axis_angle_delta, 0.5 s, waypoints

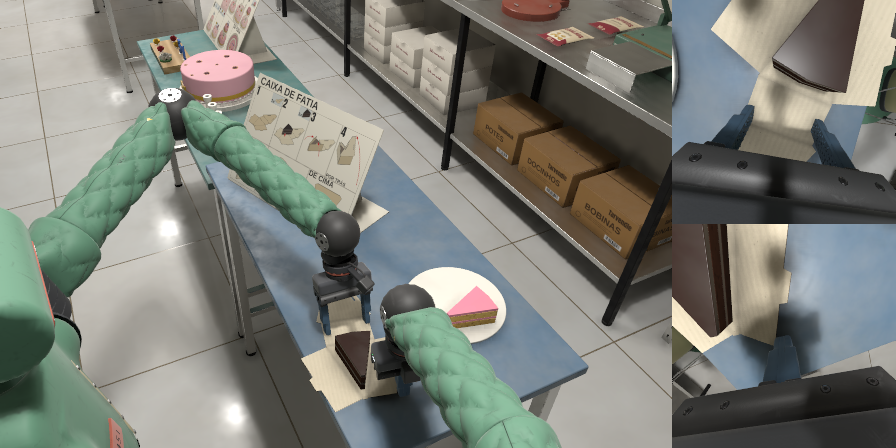R 631 -126 38, 3 -2 -100, 96 -29 3, 0. L 629 74 15, -4 -25 -97, -99 15 0, 76. Camera 219 -611 960, 37 66 -65, 87 -49 0

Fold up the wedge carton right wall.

right position: -2.2 1.7 2.5; rotation: 0.88 0.33 0.33 0.3; gripper: 0.0
left position: 0.1 0.0 -0.3; rotation: -0.49 -0.30 0.82 0.3; gripper: 7.6
